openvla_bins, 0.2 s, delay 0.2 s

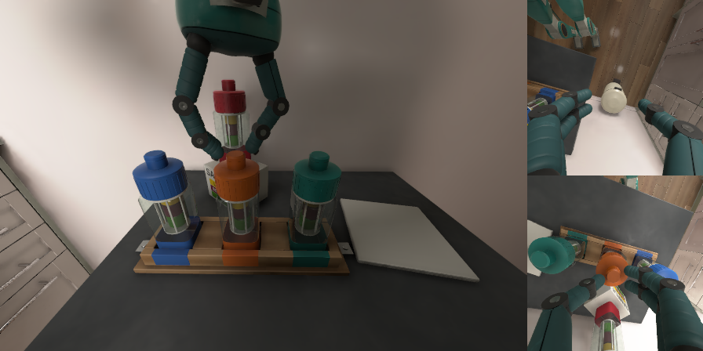R -35 -39 205, -7 89 45, -95 8 -31, 26, tips 0 -23 144, 12 20 146, -12 21 146. L -344 -4 64, -1 90 43, -97 10 -22, 65, tips 0 41 145, 12 -40 147, -12 -40 147. Base. Head -22 30. Camera 258, 0 -87 -50

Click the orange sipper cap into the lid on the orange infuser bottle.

142 120 111 128 128 128 58 128 128 128 128 129 128 128 129 128 128 128 128 128 128 128 133 128 128 128 128 128 128 128 128 128 128 128 128 128 128
